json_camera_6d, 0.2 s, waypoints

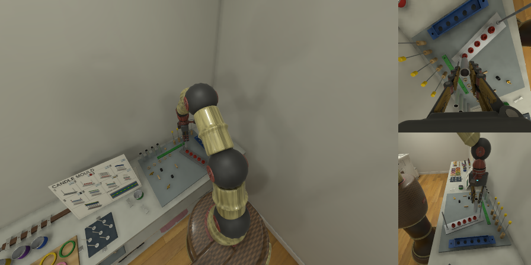R -106 41 1047, 0 66 76, 20 74 -64, 25. Base. Camera 1054, 0 -65 -76
{"arm": {"position": [-0.106, 0.041, 1.047], "rotation": [0.980, -0.150, 0.133, 0.200, 0.740, -0.642], "gripper": 0.025}, "base": [0.000, 0.000, 0.000]}

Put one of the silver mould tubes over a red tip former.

{"arm": {"position": [-0.105, 0.068, 1.077], "rotation": [0.980, -0.150, 0.133, 0.200, 0.744, -0.637], "gripper": 0.020}, "base": [0.000, 0.000, 0.000]}
